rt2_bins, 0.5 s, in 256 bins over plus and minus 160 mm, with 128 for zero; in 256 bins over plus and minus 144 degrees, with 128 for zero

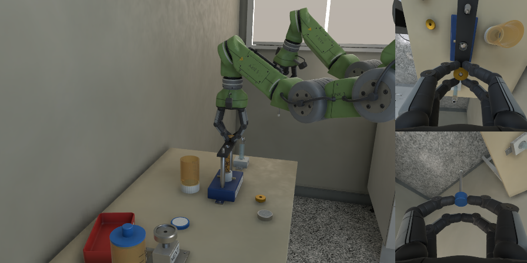R 536 -414 250, 31 -15 -94, 43 90 0, 17, tips 19 -16 131, 18 17 131, -18 5 130, -18 -6 130. L 553 -34 157, 0 0 -100, 96 28 0, 2, tips 19 9 146, 18 -9 146, -18 -10 146, -18 8 145. Base. Camera 119 940 519, 47 -83 -31, -87 -49 0

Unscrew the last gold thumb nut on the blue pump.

0 128 128 128 128 128 128 250 128 128 128 128 128 128 128 128 128 128 128 128 128 128 128 128 128 185 252 128 129 129 128 126 128 128 126 129 128 131 129 128 128 128
